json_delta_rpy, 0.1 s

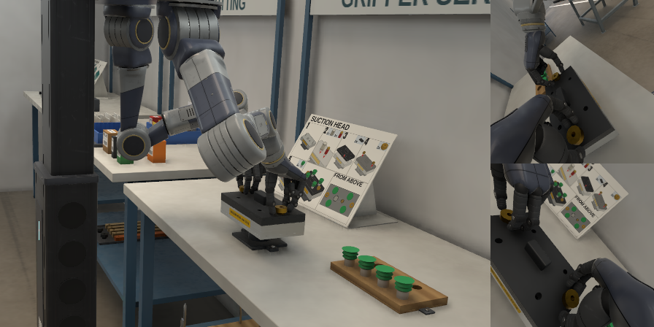R 352 -158 118, -1 -1 -100, 94 33 -1, 38, tips 14 21 124, 24 73 125, 6 74 125, -10 41 60, -22 40 55. L 355 38 119, 0 0 -100, 1 100 0, 38, tips 14 -21 124, 24 -74 125, 6 -74 125, -10 -41 60, -22 -40 55. Base. Camera -359 -1336 514, 45 87 -21, 89 -45 6

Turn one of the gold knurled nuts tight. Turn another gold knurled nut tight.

{"right": {"position": {"x": -0.6, "y": -0.6, "z": 0.3}, "rotation": {"roll": -0.2, "pitch": 0.0, "yaw": 9.6}, "ring": {"ring_x": 0.0, "ring_y": -1.7, "ring_z": 1.3}, "little": {"little_x": 0.6, "little_y": -1.7, "little_z": 1.1}}, "left": {"position": {"x": -0.5, "y": -0.5, "z": -0.5}, "rotation": {"roll": -0.1, "pitch": 0.0, "yaw": 9.0}, "index": {"index_x": 0.0, "index_y": 1.5, "index_z": 0.3}, "ring": {"ring_x": 0.0, "ring_y": 0.4, "ring_z": 1.0}}}
